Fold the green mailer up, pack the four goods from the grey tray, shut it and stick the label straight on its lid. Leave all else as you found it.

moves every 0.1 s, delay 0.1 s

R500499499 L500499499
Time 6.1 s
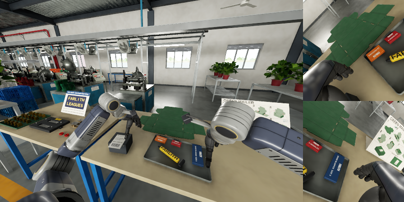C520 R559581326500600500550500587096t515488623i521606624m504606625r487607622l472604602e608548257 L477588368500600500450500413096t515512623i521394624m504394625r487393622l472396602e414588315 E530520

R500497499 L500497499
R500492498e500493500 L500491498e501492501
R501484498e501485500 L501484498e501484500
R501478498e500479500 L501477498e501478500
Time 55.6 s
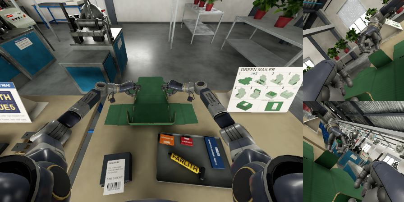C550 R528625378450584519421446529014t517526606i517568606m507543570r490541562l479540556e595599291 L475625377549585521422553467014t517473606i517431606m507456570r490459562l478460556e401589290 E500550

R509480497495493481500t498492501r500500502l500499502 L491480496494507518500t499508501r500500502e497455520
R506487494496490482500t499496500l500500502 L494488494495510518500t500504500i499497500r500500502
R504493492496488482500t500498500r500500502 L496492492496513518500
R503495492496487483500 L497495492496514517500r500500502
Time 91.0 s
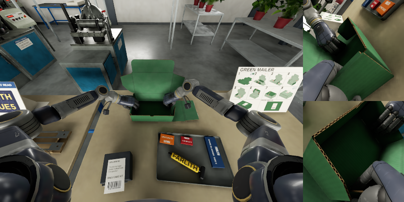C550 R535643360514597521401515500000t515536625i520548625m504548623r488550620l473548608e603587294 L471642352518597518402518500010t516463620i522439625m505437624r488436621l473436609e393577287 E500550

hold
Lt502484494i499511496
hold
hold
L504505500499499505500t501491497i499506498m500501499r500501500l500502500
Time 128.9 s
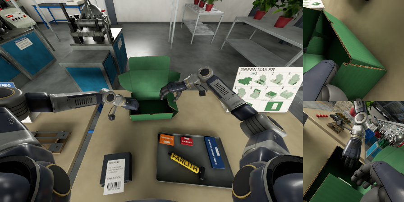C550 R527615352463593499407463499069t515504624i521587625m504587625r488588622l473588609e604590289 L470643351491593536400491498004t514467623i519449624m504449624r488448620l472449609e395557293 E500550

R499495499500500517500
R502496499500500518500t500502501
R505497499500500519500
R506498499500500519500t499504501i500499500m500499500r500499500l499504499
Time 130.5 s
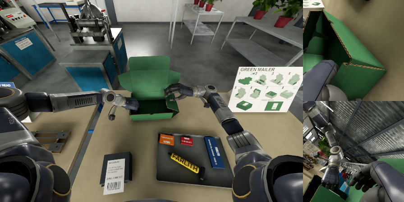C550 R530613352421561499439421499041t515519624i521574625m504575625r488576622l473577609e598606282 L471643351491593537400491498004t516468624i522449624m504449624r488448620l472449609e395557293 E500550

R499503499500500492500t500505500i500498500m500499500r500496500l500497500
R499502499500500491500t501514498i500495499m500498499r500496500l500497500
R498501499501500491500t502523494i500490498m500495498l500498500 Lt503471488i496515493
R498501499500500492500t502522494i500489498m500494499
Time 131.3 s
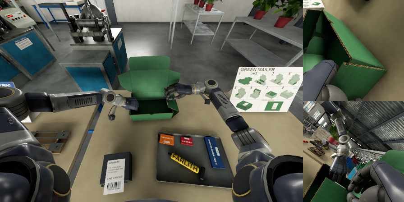C550 R530615352433575499425433499018t516534623i521566625m504568625r488570622l473573609e601602283 L470643351491593536400491498003t514467623i517449624m504449624r488448620l472449609e395557293 E500550

Rt499482501 Li503513494
Rt499489500
Rt499495500
Rt499499500 Lt505472488i499515493
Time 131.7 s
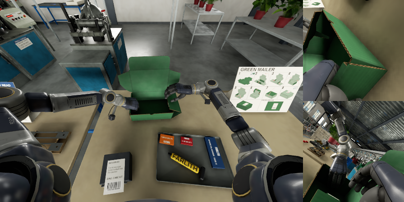C550 R530615352433574499426433499041t515514625i521570625m504570625r488570622l473573609e601602283 L470643351491593537400491498004t516467623i521449624m504449624r488448620l472449609e395557293 E500550

Rt499502500
Rt500504500
Rt500506500
Rt500506500 Lt502472488i496516492
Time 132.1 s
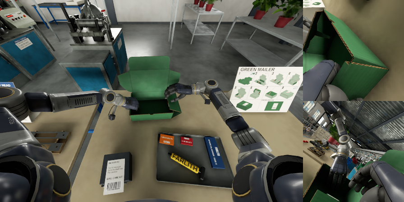C550 R530615352433575499425433499040t514515625i521570625m504570625r488570622l473573609e600602283 L471643351491593537400491498004t518468624i524449624m504449623r488448620l472449609e395557293 E500550

Rt500506499
Rt500505499
Li501514494
Rt500502500
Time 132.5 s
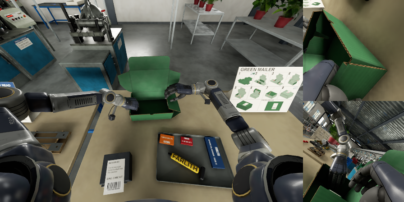C550 R530615352433574499426433499032t515523624i521570625m504570625r488570622l473573609e601602283 L470643351491593536400491498003t515467623i518449624m504449623r488448620l472449609e395557293 E500550

hold
hold
R499500501495505499500e503499497 Li499515492
R499500503490511498500t500499500
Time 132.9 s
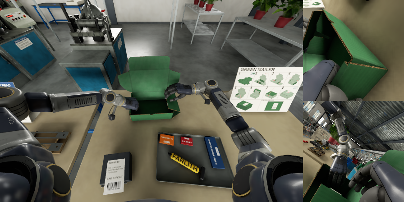C550 R530615352433574499426433499030t515525624i521570625m504570625r488570622l473573609e600602283 L470643351491593537400491498004t516467623i521449624m504449624r488448620l472449609e395557293 E500550

R500500504488514498500
R499500503488514498500
R500501503488514497500t500499500e508499490
R500501503489515497500 Li500514494
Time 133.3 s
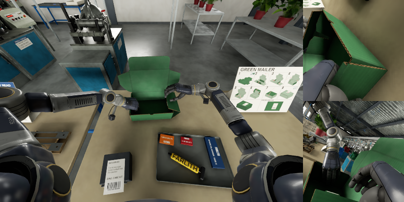C550 R530615354436576499426438524030t515525624i521570625m504570625r488570622l473573609e603603279 L470643351491593536400491498004t515467623i519449624m504449624r488448620l472449609e395557293 E500550

R500501502489515497500t500498501
R500501502489514498500
R501501503489514498500t500498501e510494493
R501502502489515497500
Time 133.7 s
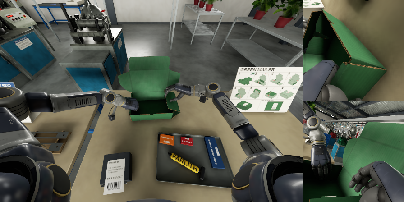C550 R530616356439579499432449553031t515524625i521570625m504570625r488570622l473573609e608601274 L470643351491593536400491498003t514467623i517448624m504449624r488448620l472449609e395557293 E500550

R501502502489515497500t500498500
R501501502490515498500
R502501501490515498500
R502502501490515497500e513479501
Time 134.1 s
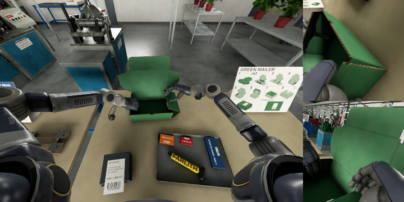C550 R531617357442581499445461574031t515524625i521570625m504570625r488570622l473573609e613596272 L470643351491593536400491498003t515467623i517448624m504449624r488448620l472449609e395557293 E500550

R501502501489515497500
R502502501490515498500
R502502501490516498500
R502502501490516497500
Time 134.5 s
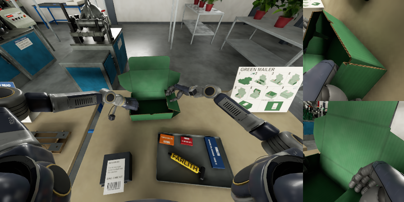C550 R532618358445583499460474588031t515524625i521570625m504570625r488570622l473573609e617588273 L470643351491593536400491498003t515467623i517448624m504449624r488448620l472449609e395557293 E500550

R501501500490516497500
R502501500490516498500
R502502500490516498500t501499500 Lt504473489m500506497
R502502500491515498500
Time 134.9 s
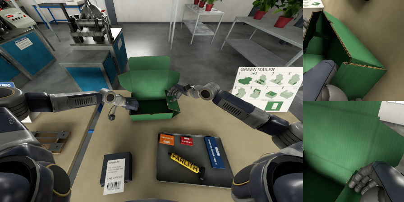C550 R533619358448586499482490598032t515523625i521570625m504570625r488570622l473573609e619578276 L470643351491593536400491498003t515467623i517448624m504449624r488448620l472449609e395557293 E500550

R501501500495509499500
hold
R500500500500501500500t500499500
hold
